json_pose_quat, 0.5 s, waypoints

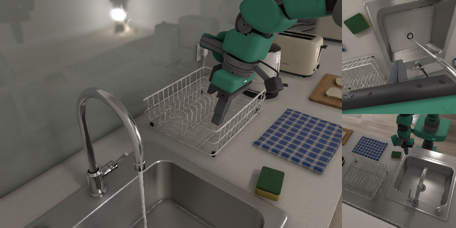R 627 -65 277, 19 12 -97, -4 99 12, 0. Camera 385 396 611, 54 -65 -53, -78 -63 -1
{"arm": {"position": [0.627, -0.065, 0.277], "rotation": [0.097, -0.015, 0.993, 0.060], "gripper": 0.000}}

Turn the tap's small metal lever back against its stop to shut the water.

{"arm": {"position": [0.746, -0.026, 0.195], "rotation": [0.279, -0.040, 0.945, 0.166]}}
